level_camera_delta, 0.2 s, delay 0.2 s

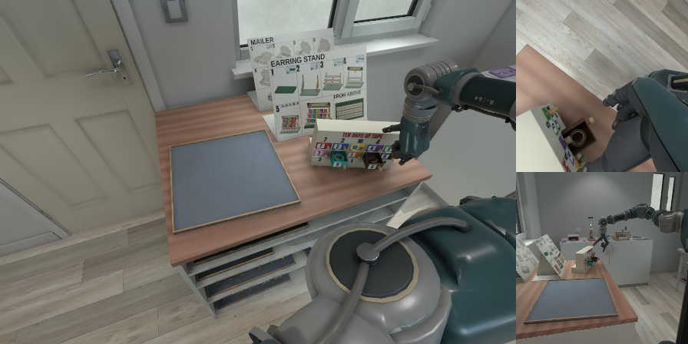R 396 442 497, -9 83 55, 40 54 -74, 63, tips 15 -8 124, 15 97 126, 6 43 74, -10 40 66, -22 39 59. Base. Head -50 48. Camera 1421, 0 74 67, 100 0 0

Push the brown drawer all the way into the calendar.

R490511520512528513501t500500500i500504499m500500500r500500500l501500500 B500500500
